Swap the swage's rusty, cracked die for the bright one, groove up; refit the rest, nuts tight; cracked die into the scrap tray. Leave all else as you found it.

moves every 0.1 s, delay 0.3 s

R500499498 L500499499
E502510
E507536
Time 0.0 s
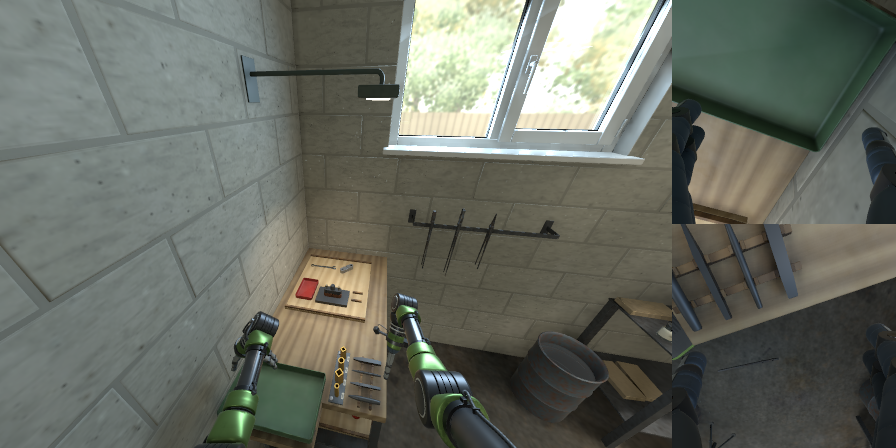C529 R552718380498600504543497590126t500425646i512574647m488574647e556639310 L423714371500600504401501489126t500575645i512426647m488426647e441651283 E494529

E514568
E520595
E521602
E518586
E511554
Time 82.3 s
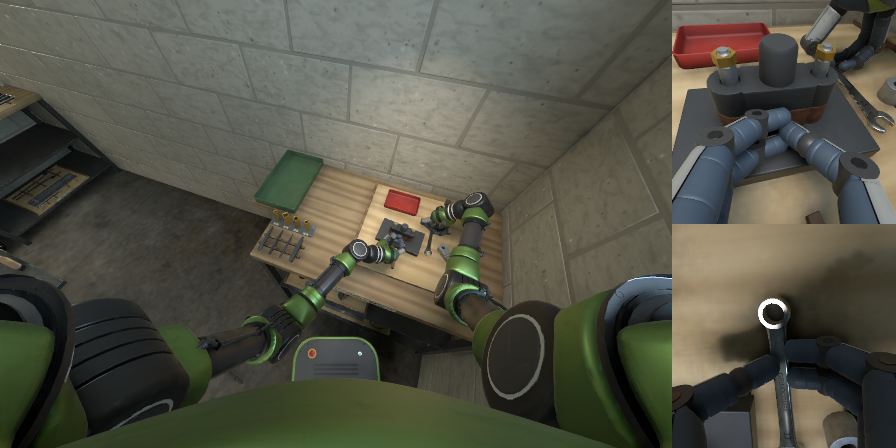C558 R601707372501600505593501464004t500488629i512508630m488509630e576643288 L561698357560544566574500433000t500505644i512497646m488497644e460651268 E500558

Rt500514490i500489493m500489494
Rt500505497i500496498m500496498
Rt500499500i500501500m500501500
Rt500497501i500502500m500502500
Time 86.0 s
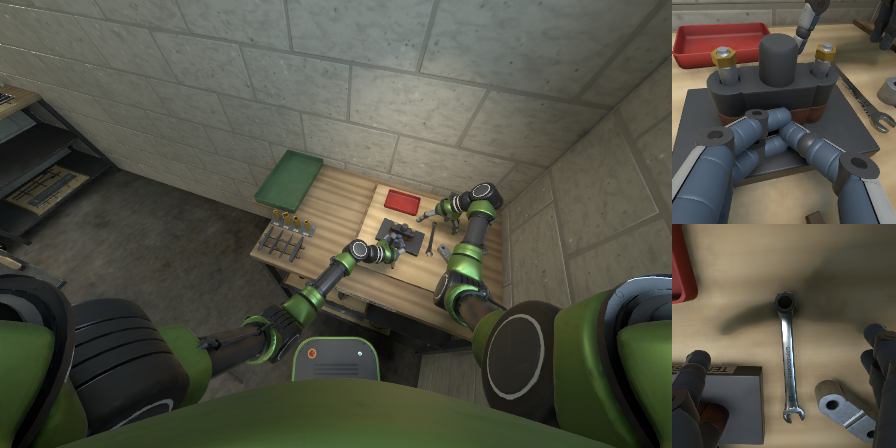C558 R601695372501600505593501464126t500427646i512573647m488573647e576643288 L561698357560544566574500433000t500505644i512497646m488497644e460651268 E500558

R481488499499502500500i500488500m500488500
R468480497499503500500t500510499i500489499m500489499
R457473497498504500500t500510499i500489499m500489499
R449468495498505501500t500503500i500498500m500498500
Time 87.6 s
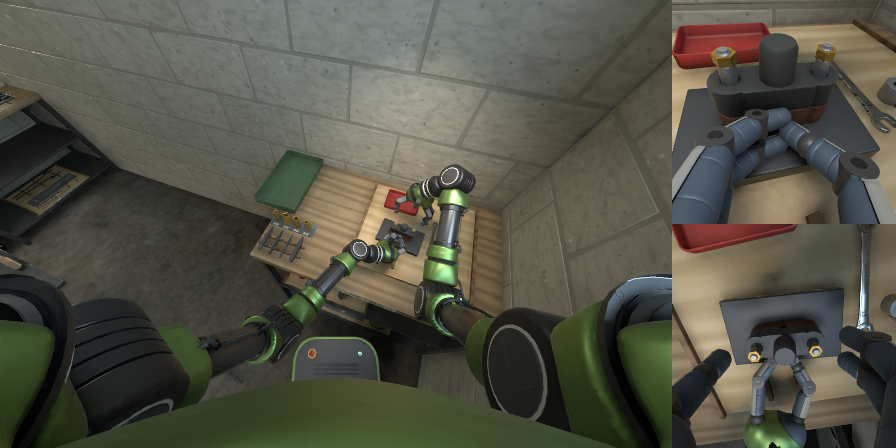C558 R568673370500600500589500454088t500447645i512552647m488552647e563647284 L561698357560544566574500433000t500505644i512497646m488497644e461651268 E500558

R492511484
R487518475500499500500
R485522471
R488524476
R493524485
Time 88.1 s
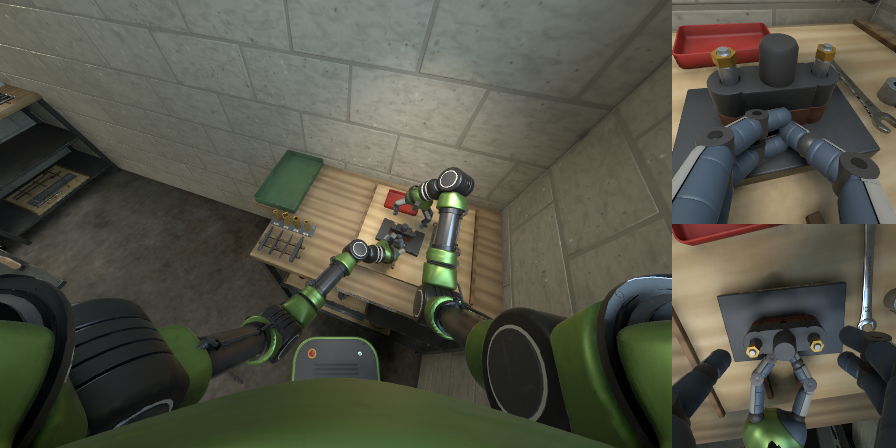C558 R566675367500600500589500454089t500447645i512552647m488552647e562648282 L561698357560544566574500433000t500505644i512497646m488497644e461651268 E500558

R497517494
hold
R500504500
hold
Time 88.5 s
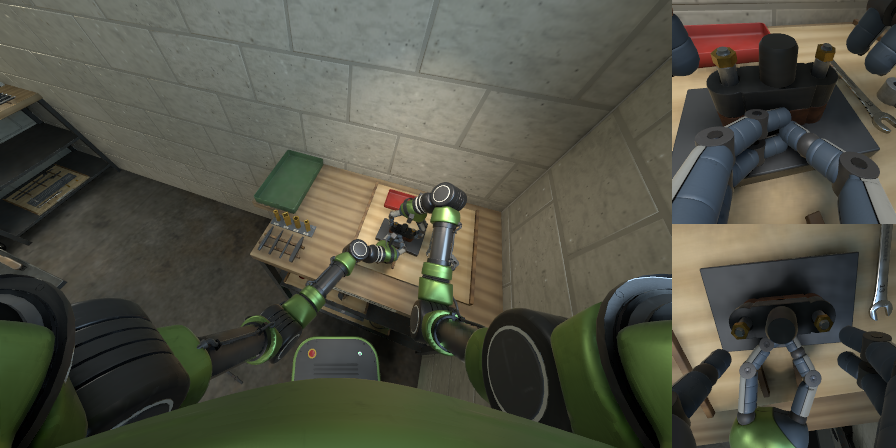C558 R563682360500600500589500455089t500447645i512552647m488552647e559652273 L561698357560544566574500433000t500505644i512497646m488497644e461651268 E500558

hold
hold
R492500501
R486500504
R493500513
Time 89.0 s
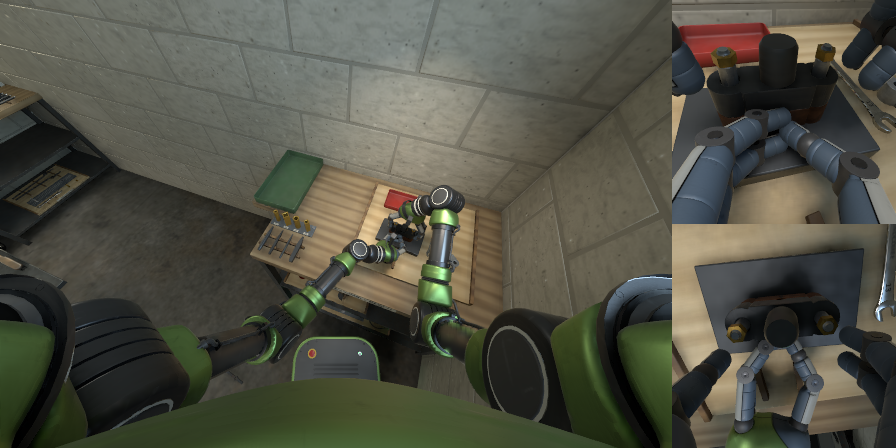C558 R562684360500600500589500455089t500447645i512552647m488552647e559652272 L561698357560544566574500433000t500505644i512497646m488497644e461651268 E500558

R507500523
R516500533i500498500
R518500537i500493501
R524500515i500491501
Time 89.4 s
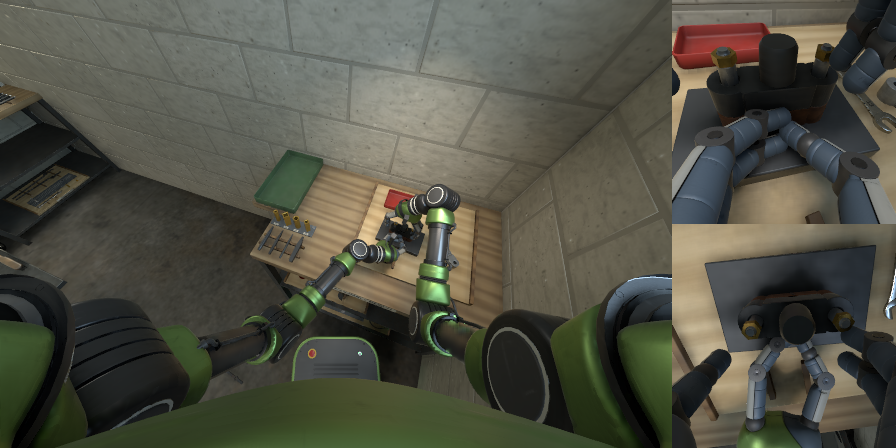C558 R560684362500600499589500455090t500447645i512556646m488552647e558652272 L561698357560544566574500433000t500505644i512497646m488497644e461651268 E500558

R530499491i500498500m500495500
R518501477m500493501
R501500478m500498500
R495500481
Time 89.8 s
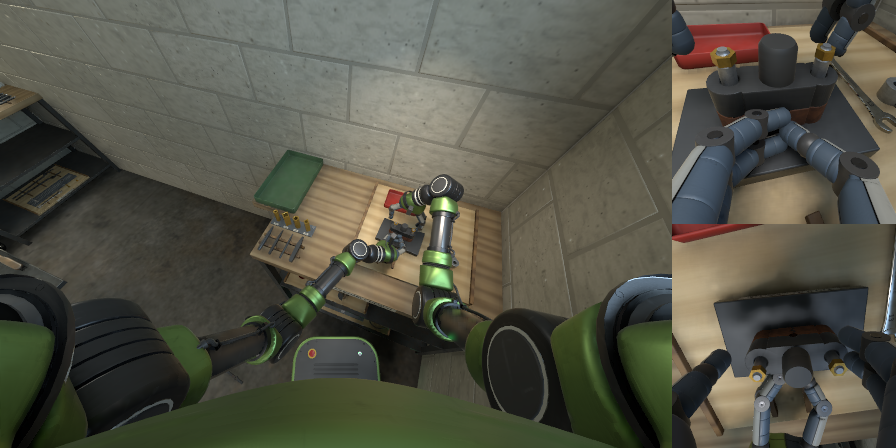C558 R566684370500600499589500454089t500447645i512551647m488555646e561649281 L561698357560544566574500433000t500505644i512497646m488497644e461651268 E500558

R495501479
R482500483t500506501
R468500492500499500500t500510502
R474499508t500510501
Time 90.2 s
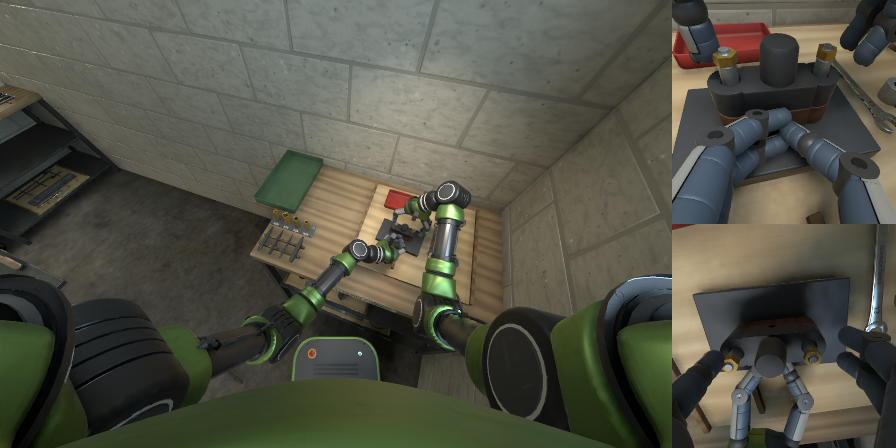C558 R568684363500600500589500454094t500441644i512552647m488552647e561650275 L561698356560545566574500433000t500505644i512497646m488498644e460651267 E500558

R493500522t500503500
R509500534t500499500
R516500537
R524500515t500498500i500493501
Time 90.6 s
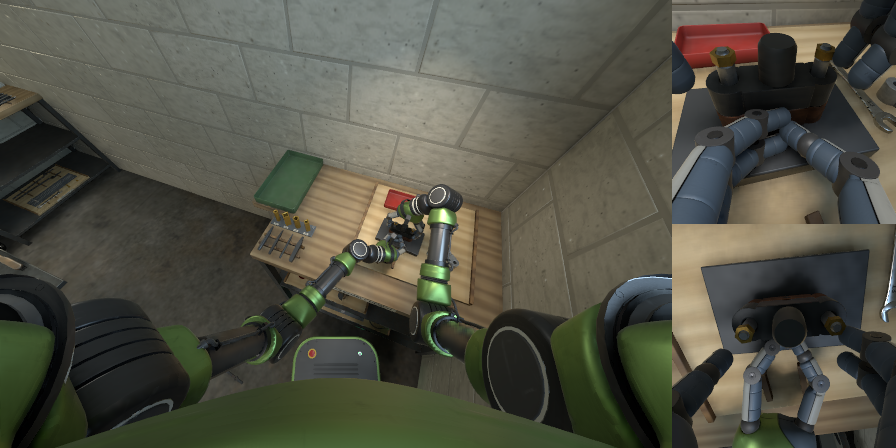C558 R561684362500600500589500455087t500449646i512554646m488552646e559652273 L561698357560544566574500433000t500505644i512497646m488496644e461651268 E500558

R530499491i500498501
R518501477m500494501
R501500478
R495500481m500499500
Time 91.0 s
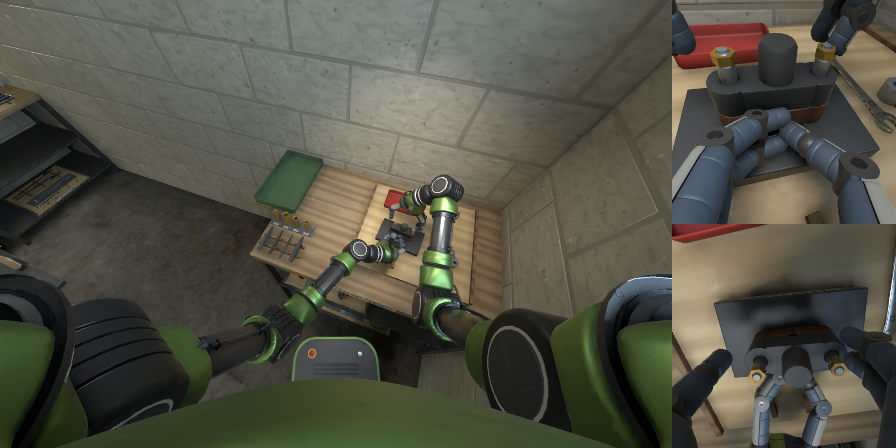C558 R566684370500600500589500455089t500447646i512552647m488555646e561649281 L561698357560544566574500433000t500505644i512497646m488497644e461651268 E500558

R495501479
R482500482t500505500
R468499492t500509501
R474499508t500510501
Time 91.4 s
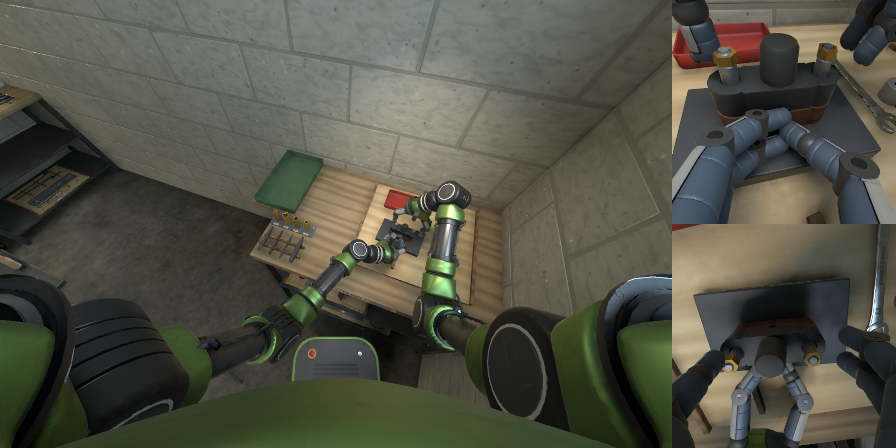C558 R568684363500600501589500454094t500441645i512552647m488551647e561651275 L561698356560545566574500433000t500505644i512497646m488498643e460651267 E500558

R493500523t500503500
R509500534t500499500i500500499
R516500537
R523500515i500493500
